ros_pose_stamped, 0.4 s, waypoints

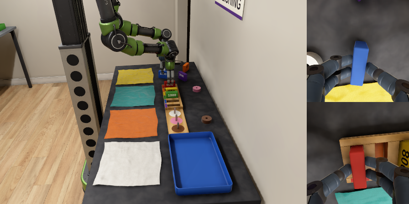R 400 21 61, -1 -4 -100, 0 -100 4, 17, tips 0 -16 145, 12 18 146, -12 18 146. L 373 207 52, 0 0 -100, -30 -95 0, 17, tips 0 19 145, 12 -15 146, -12 -16 146. Base. Camera 274 -1376 737, 1 86 -50, 100 -4 -5
right_pose: {position: {x: 0.4002, y: 0.0206, z: 0.0611}, orientation: {x: 1.000, y: -0.002, z: -0.003, w: 0.020}}
right_gripper: {position: 0.0171}
right_thumb: {thumb_x: 0.0000, thumb_y: -0.0163, thumb_z: 0.1454}
right_index: {index_x: 0.0115, index_y: 0.0177, index_z: 0.1458}
right_middle: {middle_x: -0.0115, middle_y: 0.0179, middle_z: 0.1458}
left_pose: {position: {x: 0.3730, y: 0.2069, z: 0.0516}, orientation: {x: 0.989, y: -0.151, z: 0.002, w: 0.001}}
left_gripper: {position: 0.0169}
left_thumb: {thumb_x: 0.0000, thumb_y: 0.0187, thumb_z: 0.1446}
left_index: {index_x: 0.0115, index_y: -0.0151, index_z: 0.1463}
left_middle: {middle_x: -0.0115, middle_y: -0.0157, middle_z: 0.1460}
base: {forward: 0.0000, left: 0.0000, turn_left: 0.000}

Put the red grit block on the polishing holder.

right_pose: {position: {x: 0.4002, y: 0.0205, z: 0.0610}, orientation: {x: 1.000, y: -0.002, z: -0.003, w: 0.020}}
right_gripper: {position: 0.0234}
right_thumb: {thumb_x: 0.0000, thumb_y: -0.0205, thumb_z: 0.1458}
right_index: {index_x: 0.0115, index_y: 0.0216, index_z: 0.1463}
right_middle: {middle_x: -0.0115, middle_y: 0.0213, middle_z: 0.1462}
left_pose: {position: {x: 0.3732, y: 0.2067, z: 0.0519}, orientation: {x: 0.989, y: -0.151, z: 0.002, w: 0.001}}
left_gripper: {position: 0.0024}
left_thumb: {thumb_x: 0.0000, thumb_y: 0.0079, thumb_z: 0.1412}
left_index: {index_x: 0.0115, index_y: -0.0053, index_z: 0.1425}
left_middle: {middle_x: -0.0115, middle_y: -0.0059, middle_z: 0.1422}
base: {forward: 0.0000, left: 0.0001, turn_left: 0.000}
